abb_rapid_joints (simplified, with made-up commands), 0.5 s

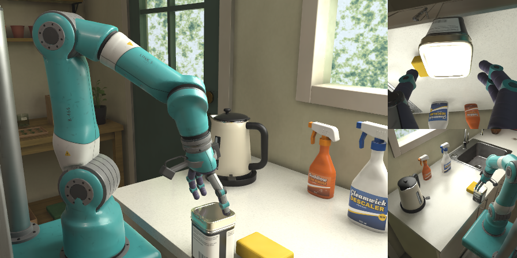R joints 45 -13 136 -154 -54 57, 259 -154 143, 24 -3 -97, 11 99 -1, 83, tips 0 -55 122, 10 42 124, -10 42 124. Torso joints 580. Camera -188 -685 477, 59 77 -25, 80 -61 0
MoveAbsJ [45.4,-12.5,135.9,-153.8,-53.8,57.3], v10, fine, tool0;
g_MoveTo 83.3;
Set_thumb [0.0,-55.4,122.4];
Set_index [9.7,42.2,123.7];
Set_middle [-9.7,42.4,123.8];
Set_torso [580.1];

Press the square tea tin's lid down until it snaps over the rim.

MoveAbsJ [44.3,-8.7,132.8,-155.3,-55.9,60.6], v40, fine, tool0;
g_MoveTo 47.0;
Set_thumb [0.0,-34.8,122.6];
Set_index [9.7,24.1,123.5];
Set_middle [-9.7,24.0,123.6];
